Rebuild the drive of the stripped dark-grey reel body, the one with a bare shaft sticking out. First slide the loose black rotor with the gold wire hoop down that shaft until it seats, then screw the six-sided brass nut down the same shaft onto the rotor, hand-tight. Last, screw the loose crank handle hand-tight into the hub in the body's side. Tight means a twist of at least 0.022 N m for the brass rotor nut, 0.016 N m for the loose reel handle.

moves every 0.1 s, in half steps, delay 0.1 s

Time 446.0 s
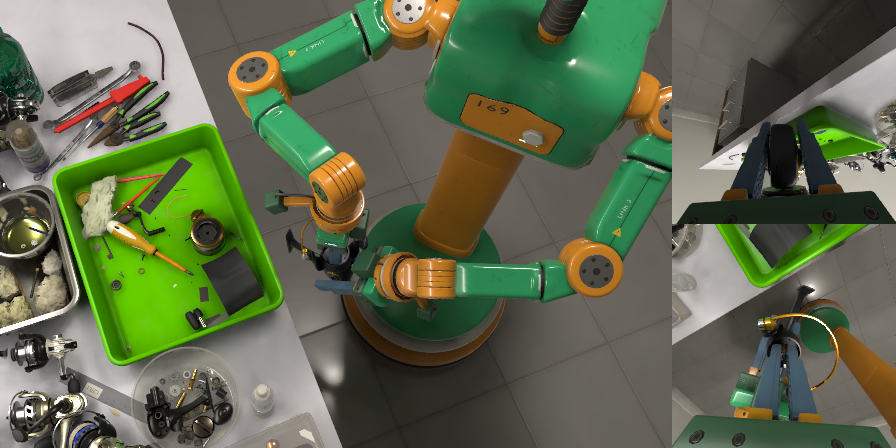C567 R523779354507600498519501598007e494734397 L518801356440574529458501409032e605748341

hold
hold
hold
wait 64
R502498500
R502496500498500498500e496492504
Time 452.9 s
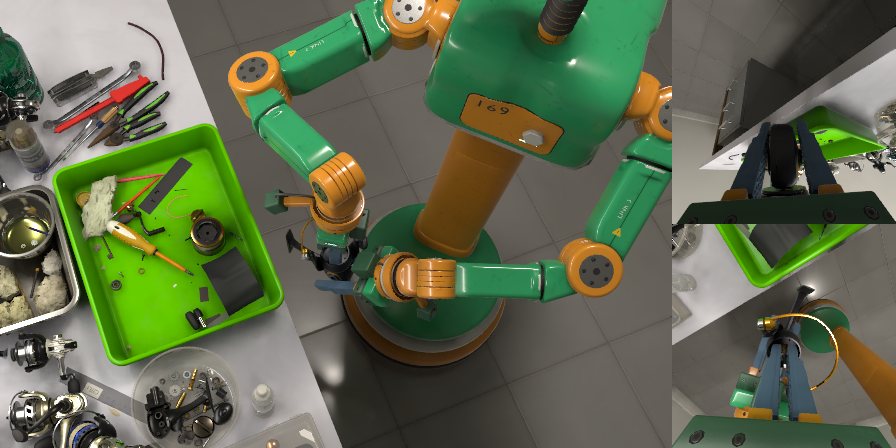C567 R523779354507600498520501598007e494734397 L518801356440574529458501409032e605748341

R502494500e494488506
R500494502496500498500e493488510 L502500502
R500496502496500496500
R500496502496500496500
hold
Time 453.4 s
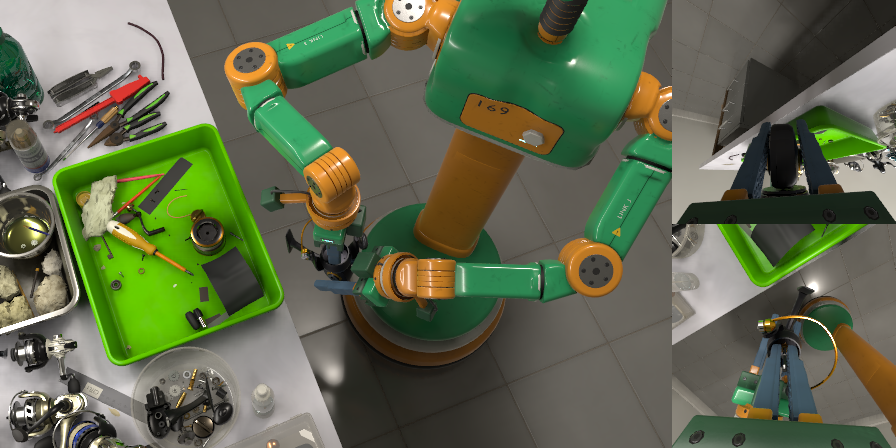C567 R522779354510599495520503598007e492732400 L518801356440574529457501410032e605748341

hold
R502498500
hold
hold
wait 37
R502504502
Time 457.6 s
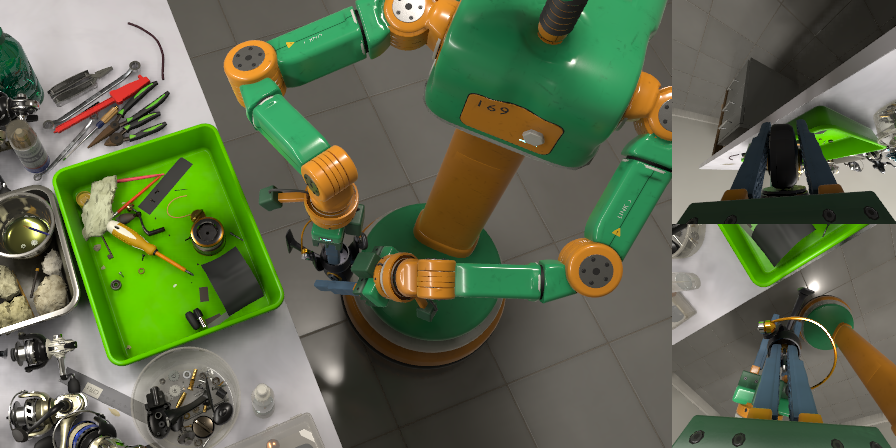C567 R522779354511599494520503598008e492732400 L518801356440574529458501409032e605748341

R502508502
R504510502
R504508500
hold
hold
